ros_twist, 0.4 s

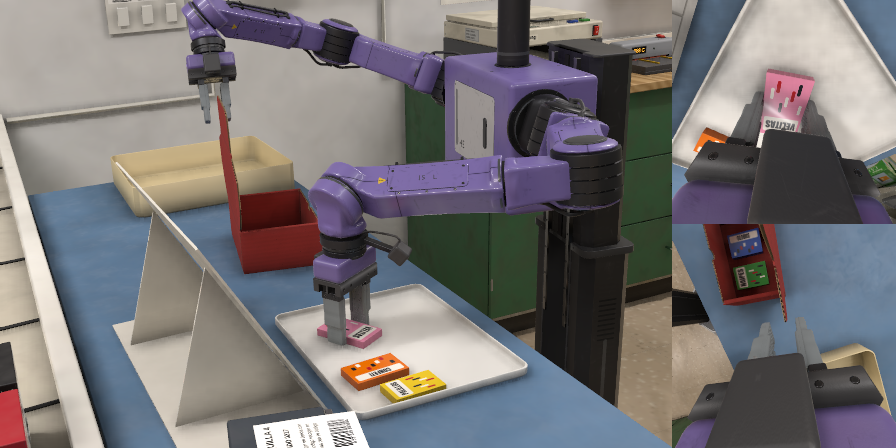R 603 -182 1110, 0 43 -90, 100 -2 -1, 29. L 488 401 898, 0 0 -100, -76 -65 0, 49. Base. Camera 749 1532 1481, -20 -92 -34, -97 23 -5

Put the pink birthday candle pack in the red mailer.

right_twist: {linear: {x: 0.000, y: 0.000, z: 0.000}, angular: {x: 0.00, y: 0.00, z: 0.00}}
right_gripper: {position: 0.029}
left_twist: {linear: {x: -0.001, y: -0.001, z: 0.034}, angular: {x: 0.00, y: 0.00, z: 0.00}}
left_gripper: {position: 0.039}
cmd_vel: {linear: {x: 0.000, y: 0.000}, angular: {z: 0.000}}
